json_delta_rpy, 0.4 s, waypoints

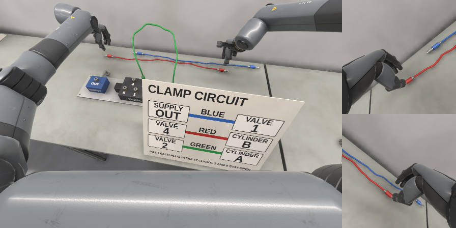R 675 -269 78, 2 -3 -100, 99 -15 2, 29, tips 17 24 123, 26 69 125, 6 69 124, -13 40 67. L 780 345 83, 4 4 -100, -98 19 -3, 29, tips 17 -24 123, 26 -69 125, 6 -69 125, -13 -40 67. Base. Head 0 62. Camera 115 0 559, 47 0 -88, 0 -100 0

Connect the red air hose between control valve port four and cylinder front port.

{"right": {"position": {"x": 2.9, "y": 3.9, "z": -65.1}, "rotation": {"roll": -0.3, "pitch": 0.1, "yaw": -4.7}, "grip": 0.31, "thumb": {"thumb_x": 0.1, "thumb_y": -0.1, "thumb_z": 0.0}, "index": {"index_x": 0.0, "index_y": 0.2, "index_z": 0.5}, "middle": {"middle_x": 0.0, "middle_y": 0.2, "middle_z": 0.1}, "ring": {"ring_x": 0.0, "ring_y": 0.0, "ring_z": 0.5}}, "left": {"position": {"x": 1.8, "y": 0.8, "z": -66.3}, "rotation": {"roll": -0.1, "pitch": -0.3, "yaw": 0.5}, "thumb": {"thumb_x": 0.1, "thumb_y": 0.3, "thumb_z": 0.0}, "index": {"index_x": 0.1, "index_y": -0.4, "index_z": 0.0}, "middle": {"middle_x": 0.0, "middle_y": -0.3, "middle_z": 0.0}, "ring": {"ring_x": -0.1, "ring_y": 0.0, "ring_z": 0.1}}}
